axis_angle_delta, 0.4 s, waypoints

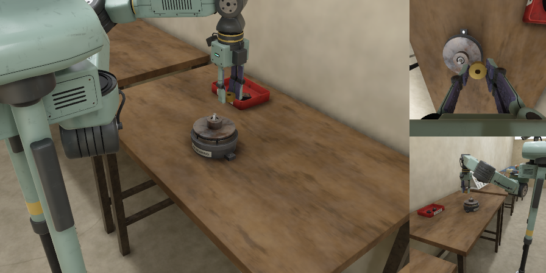R 623 34 914, 2 0 -100, 100 2 2, 34. Base. Camera 6 -694 1404, 50 67 -55, 81 -59 0

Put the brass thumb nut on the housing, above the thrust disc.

position: -4.6 0.2 -1.7; rotation: -0.05 0.06 1.00 13.7; gripper: 0.0
